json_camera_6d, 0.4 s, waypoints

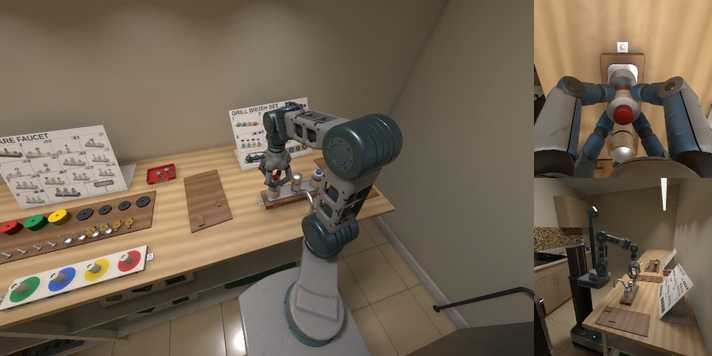R 32 7 741, 0 68 73, 47 -65 60, 34, tips 0 -26 156, 26 0 157, 0 27 157, -26 0 157. Base. Head -16 47. Camera 683, 0 -68 -73
{"arm": {"position": [0.032, 0.007, 0.741], "rotation": [-0.881, -0.347, 0.321, 0.473, -0.647, 0.598], "gripper": 0.034, "thumb": [0.000, -0.026, 0.156], "index": [0.026, 0.000, 0.157], "middle": [0.000, 0.027, 0.157], "ring": [-0.026, 0.000, 0.157]}, "base": [0.000, 0.000, 0.000], "head": [-0.279, 0.822]}

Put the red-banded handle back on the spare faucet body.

{"arm": {"position": [0.032, 0.012, 0.745], "rotation": [-0.881, -0.347, 0.321, 0.473, -0.647, 0.598], "gripper": 0.019, "thumb": [0.000, -0.004, 0.145], "index": [-0.010, 0.000, 0.134], "middle": [0.000, -0.009, 0.135], "ring": [0.010, 0.000, 0.134]}, "base": [0.000, 0.000, 0.000], "head": [-0.277, 0.820]}
